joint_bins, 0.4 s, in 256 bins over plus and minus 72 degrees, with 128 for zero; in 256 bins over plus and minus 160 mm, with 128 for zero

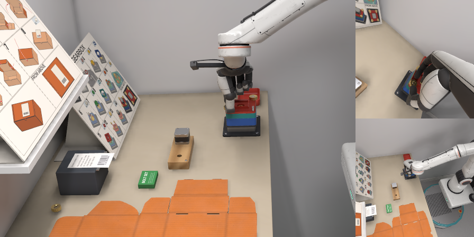R joints 9 4 121 -66 65 86, 509 -210 886, -1 -4 -100, 10 -99 4, 14, tips 24 42 154, 24 92 157, 9 61 105, -14 57 94, -30 55 85. Torso joints 405. Base. Camera 423 1434 1677, 13 -89 -44, -99 -11 -9

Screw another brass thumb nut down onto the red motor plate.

142 114 144 142 76 93 16 128 128 128 129 126 128 128 128 128 128 128 128 128 128 128 128 128 128 128
